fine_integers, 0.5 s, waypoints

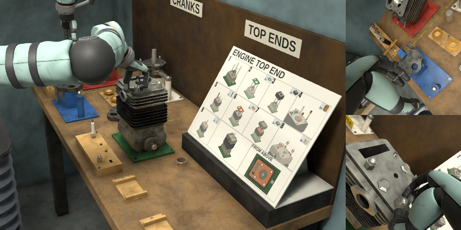R 544 -111 990, -1 -1 -100, 99 16 -1, 12, tips 14 21 91, 15 54 92, 5 37 53. L 455 229 1047, -1 -42 -91, 0 -91 42, 32, tips 13 -16 105, 20 -61 105, 5 -62 105. Base. Camera 96 -1165 1477, 42 79 -44, 89 -46 2
54355,-11100,99037,-20315,-23905,235,1239,1398,2088,9067,1524,5444,9163,521,3730,5297,45511,22906,104720,27069,-60,-143,3249,1276,-1642,10486,2030,-6124,10544,512,-6179,10533,0,0,0

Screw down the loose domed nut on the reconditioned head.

54448,-10923,99037,-4721,-31040,108,912,1474,2455,9063,1535,5322,9167,521,3681,6234,45509,23025,104695,27096,-59,-81,3255,1239,-1614,10488,2047,-6143,10582,503,-6212,10522,-7,-3,2
